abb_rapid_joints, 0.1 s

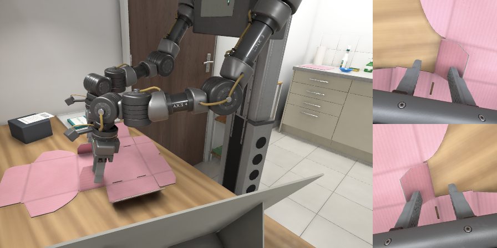R joints 28 -7 -23 58 -6 -74 30, 595 -70 58, 22 4 -97, 1 -100 -3, 45. L joints 24 1 -12 66 -19 -76 30, 594 171 59, 23 -3 -97, 0 -100 3, 45. Torso joints 945. Base. Camera 611 764 468, -42 -82 -40, -90 43 6
T_ROB_R: MoveAbsJ [27.7,-6.8,-23.3,58.5,-5.8,-73.7,29.7], vmax, fine, tool0;
T_ROB_R: g_MoveTo 44.8;
T_ROB_L: MoveAbsJ [23.9,0.5,-11.9,66.5,-19.1,-75.8,30.5], vmax, fine, tool0;
T_ROB_L: g_MoveTo 44.7;
Set_torso [944.8];
Set_base [0.0,0.0,0.0];

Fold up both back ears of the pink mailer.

T_ROB_R: MoveAbsJ [29.7,-8.6,-25.4,49.5,-4.0,-67.3,30.3], vmax, fine, tool0;
T_ROB_R: g_MoveTo 45.0;
T_ROB_L: MoveAbsJ [25.1,0.0,-16.1,60.1,-15.9,-70.4,31.1], vmax, fine, tool0;
T_ROB_L: g_MoveTo 44.8;
